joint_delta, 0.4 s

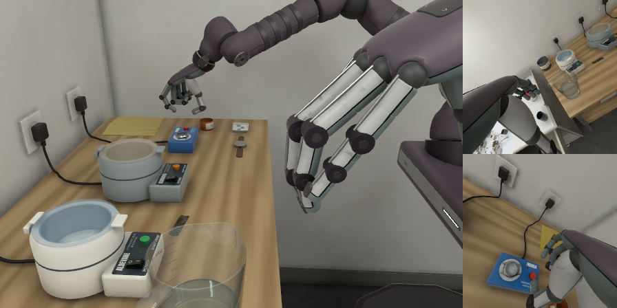R joints 13 46 25 79 -74 39 60, 798 -233 908, 1 5 -100, 97 -23 0, 29, tips 15 11 122, 15 73 123, 7 35 80, -9 32 70, -22 31 62. L joints -69 -30 -64 94 -47 62 0, 489 534 1118, 0 0 -100, -100 0 0, 114, tips 15 24 137, 21 -109 141, 4 -109 141, -13 -110 136, -28 -111 118. Torso joints 447. Camera 598 792 1259, 6 -91 -42, -100 -6 0

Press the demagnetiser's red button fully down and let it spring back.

R507505508492483524487499t500500500i500500499m500500500r500500500l500501500 L501500500502500499500500 T501
